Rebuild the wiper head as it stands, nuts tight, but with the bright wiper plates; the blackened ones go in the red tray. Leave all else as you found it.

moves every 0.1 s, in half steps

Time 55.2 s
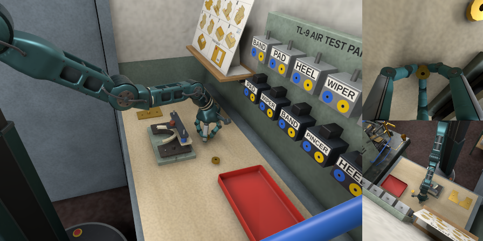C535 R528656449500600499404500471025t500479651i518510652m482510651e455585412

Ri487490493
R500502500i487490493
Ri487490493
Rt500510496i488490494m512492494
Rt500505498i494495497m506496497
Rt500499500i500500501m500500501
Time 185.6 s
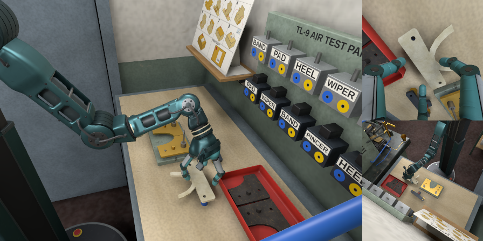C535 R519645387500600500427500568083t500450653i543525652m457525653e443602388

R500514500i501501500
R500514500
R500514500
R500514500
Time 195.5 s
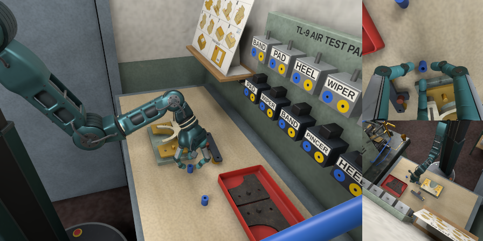C535 R510649403500600500412500547036t500473651i523513651m477513650e434606391

R500514500t500505500i494496499m506497499
R499514498t500509497i488493495m511493496
R499514498t500499501i500500501m499500501
R500514500t500497502i505503503
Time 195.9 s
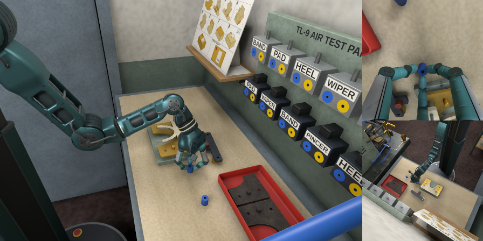C535 R510652402500600500412500547025t500477651i517510650m482510650e433607391

R500514500
R500514500i504502501
hold
hold
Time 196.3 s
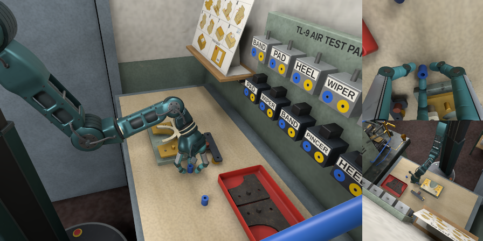C535 R510654402500600500412500548035t500474653i523513653m478513652e433607391

hold
Rt500505500i495497500m504498501
Ri491495500m508495500
Rt500505500i495497500m504498500
Rt500505500i495497500m505497500
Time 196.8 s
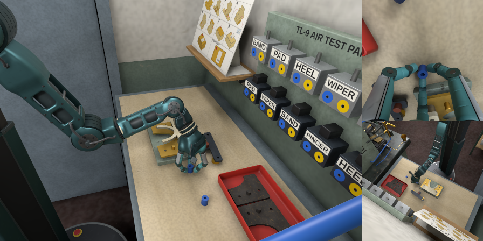C535 R510654402500600500412500548023t500479653i517510653m483510652e433607391

Rt500505500
Rt500503499i495497498m505497498
Rt500506497i491495495m509495495
Rt500507496i490494494m510494494
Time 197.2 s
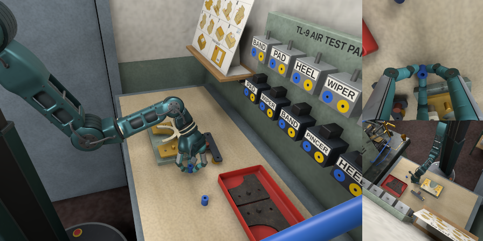C535 R510654402500600500412500548017t500483652i514508652m486508652e433607391

R500492500m509495495
R500474500i491495496
R500452503
R500432503
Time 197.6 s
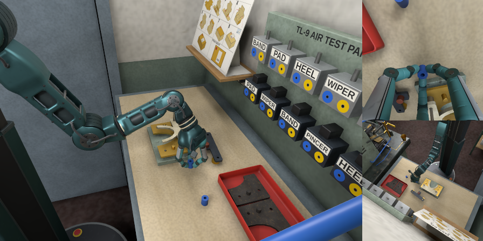C535 R510646403500600500412500548016t500483652i514508652m486508652e434606391

R498418510
R494410521
R489414536500500500500
R486424554
